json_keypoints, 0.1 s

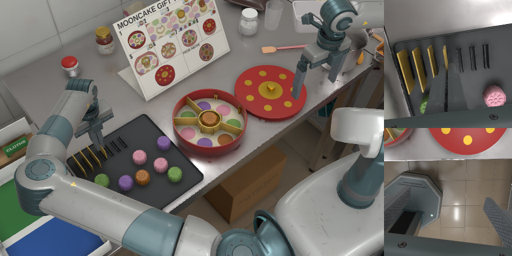R 440 -281 248, 0 0 -100, 0 -100 0, 128. L 690 340 66, 1 0 -100, 16 -99 0, 1. Camera -117 444 1159, 53 -29 -80, -49 -87 0
{"right": {"points": [440.3, -281.4, 368.2, 440.0, -207.3, 248.3, 440.0, -355.3, 248.2]}, "left": {"points": [688.8, 340.0, 185.9, 691.3, 329.1, 65.9, 687.9, 350.3, 65.8]}}

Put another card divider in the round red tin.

{"right": {"points": [440.1, -281.7, 368.2, 439.9, -207.5, 248.3, 439.7, -355.5, 248.1]}, "left": {"points": [680.9, 318.4, 233.0, 682.1, 308.5, 113.0, 679.2, 328.7, 113.0]}}
